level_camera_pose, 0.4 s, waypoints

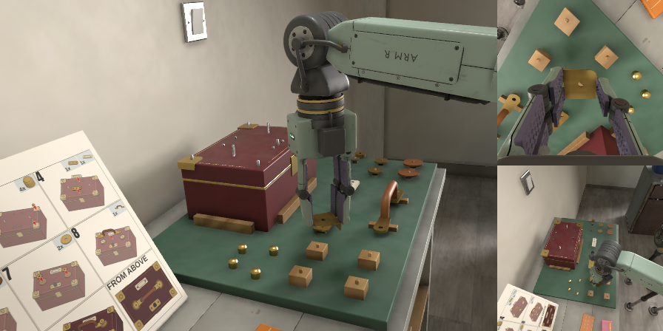R 87 298 609, 0 100 0, -97 0 -23, 38. Camera 1223, -3 34 94, 100 8 0
R522575402500600500403500477038

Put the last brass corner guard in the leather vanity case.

R516569412500600500406500534000
